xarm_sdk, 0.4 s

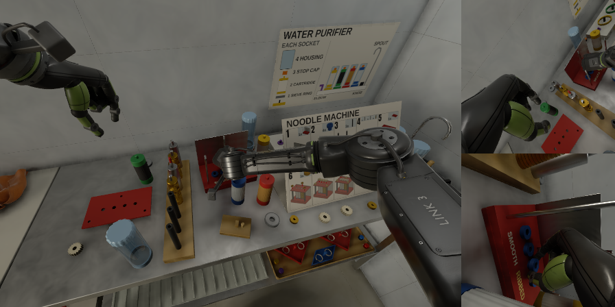R 595 16 863, 42 -38 -82, 67 74 0, 10, tips 15 29 124, 17 62 125, 6 45 63, -10 43 56, -22 42 50. L 422 259 1178, 1 0 -100, -98 17 -1, 19, tips 15 -23 125, 15 -70 125, 6 -43 75, -10 -40 66, -22 -39 59. Base. Head 2 43. Camera 106 5 1403, 72 2 -69, 3 -100 0
right.set_servo_cartesian([595.0, 15.9, 862.7, -180.0, 34.6, 137.9])
right.set_gripper_position(87)
right.move_thumb(15.5, 28.6, 124.4)
right.move_index(16.6, 61.7, 125.1)
right.move_middle(6.4, 45.2, 62.9)
right.move_ring(-10.0, 43.1, 55.8)
right.move_little(-21.9, 41.9, 50.4)
left.set_servo_cartesian([422.0, 258.6, 1177.8, -179.6, -0.1, -100.0])
left.set_gripper_position(168)
left.move_thumb(14.7, -22.8, 124.7)
left.move_index(15.3, -70.3, 125.5)
left.move_middle(6.4, -43.2, 74.6)
left.move_ring(-9.8, -40.3, 66.0)
left.move_little(-21.7, -39.2, 59.4)
base.move(0.0, 0.0, 0.0)
head.move(1.8, 43.5)

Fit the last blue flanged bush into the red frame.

right.set_servo_cartesian([594.9, 16.1, 858.3, -179.9, 34.5, 137.9])
right.set_gripper_position(0)
right.move_thumb(18.9, 49.7, 117.4)
right.move_index(19.2, 42.1, 117.4)
right.move_middle(6.3, 44.5, 62.7)
right.move_ring(-10.1, 43.3, 55.7)
right.move_little(-21.5, 41.9, 50.3)
left.set_servo_cartesian([421.9, 258.6, 1177.8, -179.6, 0.0, -99.9])
left.set_gripper_position(166)
left.move_thumb(14.8, -22.9, 124.8)
left.move_index(15.2, -70.3, 125.5)
left.move_middle(6.4, -43.2, 74.8)
left.move_ring(-9.8, -40.3, 66.1)
left.move_little(-21.4, -39.4, 59.1)
base.move(0.0, -0.2, 0.0)
